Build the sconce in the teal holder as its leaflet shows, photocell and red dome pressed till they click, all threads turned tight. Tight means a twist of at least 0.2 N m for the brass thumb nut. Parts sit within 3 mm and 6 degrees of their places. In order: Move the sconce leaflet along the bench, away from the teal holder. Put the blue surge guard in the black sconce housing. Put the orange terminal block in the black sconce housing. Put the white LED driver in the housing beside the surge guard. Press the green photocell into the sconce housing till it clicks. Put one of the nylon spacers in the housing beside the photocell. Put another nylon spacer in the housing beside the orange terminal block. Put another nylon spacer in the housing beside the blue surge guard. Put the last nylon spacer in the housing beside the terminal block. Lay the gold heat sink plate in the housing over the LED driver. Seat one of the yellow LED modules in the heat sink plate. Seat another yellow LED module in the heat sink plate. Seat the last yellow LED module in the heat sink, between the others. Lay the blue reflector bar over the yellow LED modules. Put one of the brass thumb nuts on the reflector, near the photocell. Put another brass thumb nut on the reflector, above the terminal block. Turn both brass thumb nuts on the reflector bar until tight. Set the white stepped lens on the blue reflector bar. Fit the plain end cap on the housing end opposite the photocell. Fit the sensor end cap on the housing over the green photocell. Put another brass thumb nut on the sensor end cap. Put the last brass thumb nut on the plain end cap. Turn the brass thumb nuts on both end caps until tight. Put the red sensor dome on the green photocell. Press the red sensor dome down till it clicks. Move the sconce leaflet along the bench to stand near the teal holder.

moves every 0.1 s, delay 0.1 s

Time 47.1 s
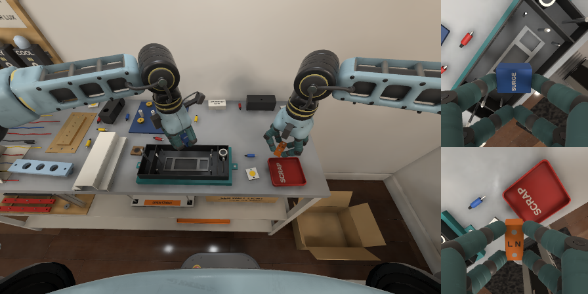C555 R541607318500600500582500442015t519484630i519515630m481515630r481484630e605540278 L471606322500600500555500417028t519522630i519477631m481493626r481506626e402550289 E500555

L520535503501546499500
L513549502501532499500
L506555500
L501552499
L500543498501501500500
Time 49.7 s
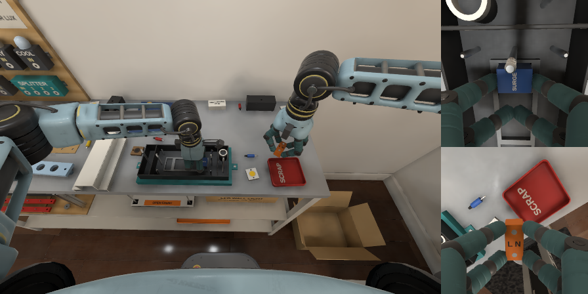C555 R541607318499600500582500442015t519484630i519515630m481515630r481484630e605539278 L478637323501600504496504400028t519522631i519478631m481493626r481506626e409563292 E500555

L500499499
hold
hold
hold
hold
hold
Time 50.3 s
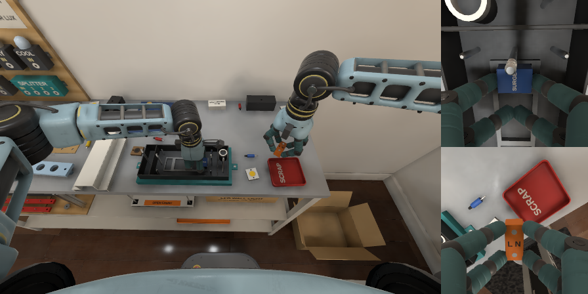C555 R541607318499600500582500442015t519484630i519515630m481515630r481484630e605539278 L478637323502600504496504400028t518522631i519478631m481493626r481506626e409563292 E500555

R499499498 Lt500489497i500518494r500497499
Lt500495499i500508498m500502499r500499499
R499499498500500499500 Lt500501500i500499500m500499500r500501500
L500498499t500503500i500497500m500497500r500503500
L499490499t500505500i500496500m500495501r500504501
L498480499500499500500t500508500i500493500m500486503r500515503
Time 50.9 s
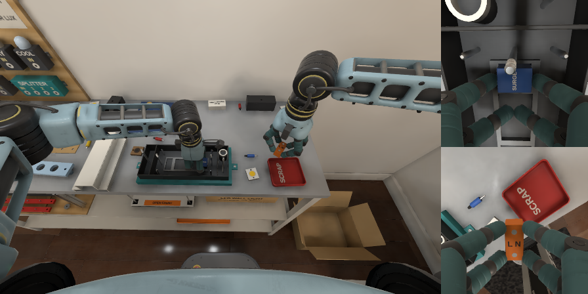C555 R540607318500600500582500442015t519484630i519515630m481515630r481484630e605539278 L478637323502600504496504400034t518525631i519475631m481491626r481508627e409563292 E500555

L492470499500496500500t500505500i500495500m500484503r500517503
L484463499500493500500t500501500i500498500m500486503r500515503
L471458499500488500500m500491502r500510502
L462456499500484500500m500495501
L458458499500482500500m500497501
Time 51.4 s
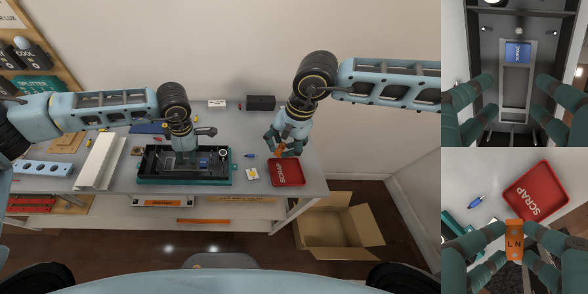C555 R540607318500600500582500442015t519484630i519515630m481515630r481484630e605539278 L472623323502600505506504400043t518529631i519471631m481474630r481526631e403558290 E500555

L459461499499483500500r500502500
L465467499499485501500
L472473499499488501500m500499500
L482483499
hold
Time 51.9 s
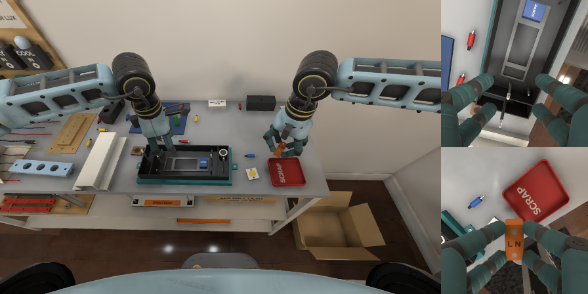C555 R541607318500600500582500442015t519484630i519515630m481515630r481484630e605539279 L457609323501600505527504404042t518529631i519471631m481472631r481528631e392552281 E500555

L498497499500499500500
L500499499500499500500
L500500499
hold
B500501503
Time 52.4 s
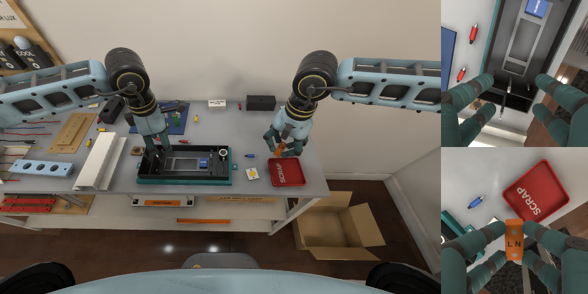C555 R540607318500600500582500442015t519484630i519515630m481515630r481484630e605539279 L456607323501600504530504405042t518529631i519471631m481471631r481529631e390551280 E500555

B501503512
B502506526
B503510540
B503513553
Ri500485493r500513495 B504515563
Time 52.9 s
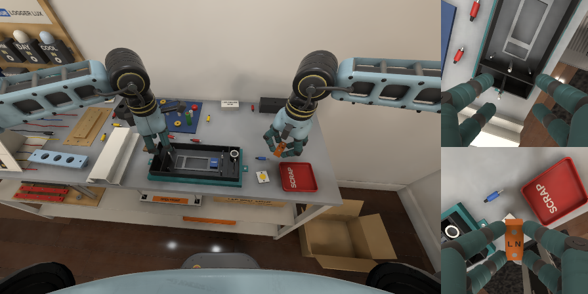C555 R540607318500600500582500442015t519484630i519515630m481515630r481484630e606539276 L455607323500600504530504405042t518529631i519471631m481471631r481529631e391551282 E500555

B504517570
B504519575
B504519578
B505519577
B505518574
